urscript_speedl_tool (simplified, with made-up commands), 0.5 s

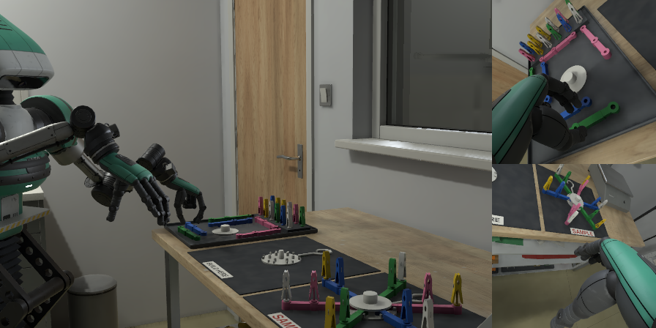R -226 254 1160, 0 100 0, 98 0 -21, 96, tips 15 -12 123, 21 106 124, 4 106 125, -13 107 122, -28 104 102. L -174 382 1695, 0 100 0, -89 0 -46, 28, tips 15 -26 124, 24 -68 125, 6 -68 125, -10 -40 66, -21 -39 59. Base. Camera 441, 0 13 99, 100 2 0

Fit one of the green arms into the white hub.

right: speedl(in_tool([0.000, 0.000, 0.000, 0.00, 0.00, 0.00]), a=5)
right: rq_move(0)
right: set_thumb([0.000, 0.000, 0.000])
right: set_index([0.000, 0.000, 0.000])
right: set_middle([0.000, 0.000, 0.000])
right: set_ring([0.000, 0.000, 0.000])
right: set_little([0.000, 0.000, 0.000])
left: speedl(in_tool([-0.001, 0.003, 0.072, -0.01, 0.02, 0.00]), a=5)
left: rq_move(207)
left: set_thumb([0.001, -0.016, -0.003])
left: set_index([0.000, 0.008, -0.003])
left: set_middle([0.000, 0.010, -0.003])
left: set_ring([0.000, 0.001, -0.003])
left: set_little([0.000, 0.000, -0.002])
set_base([0.000, 0.000, 0.000])
